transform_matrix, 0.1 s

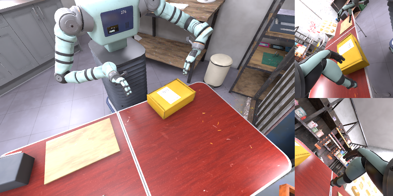R 442 -149 134, 79 0 -61, 61 -3 79, 70, tips 13 -2 104, 17 80 106, 4 81 106. L 483 222 139, 3 1 -100, -36 93 0, 69, tips 13 1 105, 18 -80 106, 4 -80 105. Base. Camera 905 -314 636, -57 34 -75, 55 83 -5
right matrix: 0.022 0.614 0.789 0.442 0.999 -0.033 -0.002 -0.149 0.025 0.789 -0.614 0.134; gripper: 0.070; thumb: 0.013 -0.002 0.104; index: 0.017 0.080 0.106; middle: 0.004 0.081 0.106
left matrix: -0.933 -0.358 0.030 0.483 -0.357 0.934 0.012 0.222 -0.032 0.000 -0.999 0.139; gripper: 0.069; thumb: 0.013 0.001 0.105; index: 0.018 -0.080 0.106; middle: 0.004 -0.080 0.105
base: 0.000 0.000 0.000

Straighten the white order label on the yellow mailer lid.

right matrix: 0.022 0.613 0.790 0.441 0.999 -0.033 -0.002 -0.149 0.025 0.789 -0.613 0.134; index: 0.017 0.080 0.105
left matrix: -0.923 -0.358 0.139 0.447 -0.354 0.934 0.052 0.192 -0.148 -0.001 -0.989 0.122; gripper: 0.047; thumb: 0.013 -0.011 0.105; index: 0.018 -0.069 0.106; middle: 0.004 -0.068 0.105
